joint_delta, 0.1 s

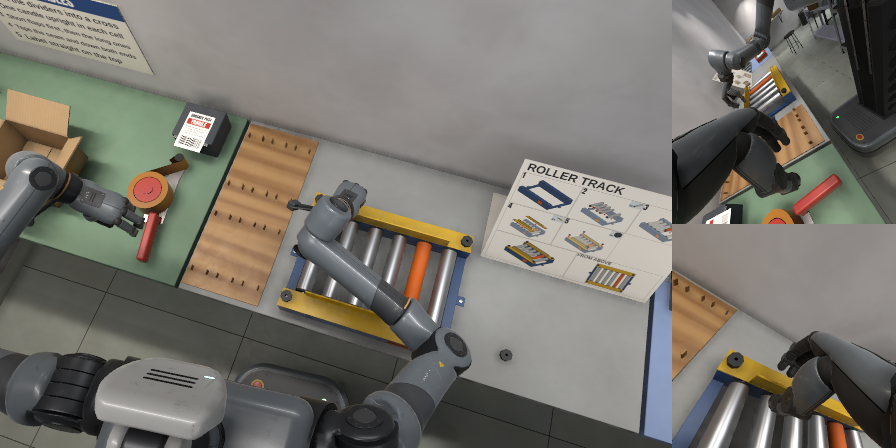R joints 36 35 -50 110 14 -92 76, 576 -93 135, 0 0 -100, 96 -27 0, 38, tips 17 20 124, 26 74 125, 6 74 125, -13 40 66. L joints -14 83 18 114 121 -84 -73, 400 382 210, 1 0 -100, 0 100 0, 43, tips 17 -17 124, 26 -76 125, 6 -76 125, -13 -40 66. Torso joints 692. Base. Camera 121 -177 1221, 35 8 -93, 21 -98 -1

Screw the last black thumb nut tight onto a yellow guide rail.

R429619546595570621360501t500499500i500500500m500500500r500500500 L499500500501499500500499t500500500i500500500r500500500 B500500500
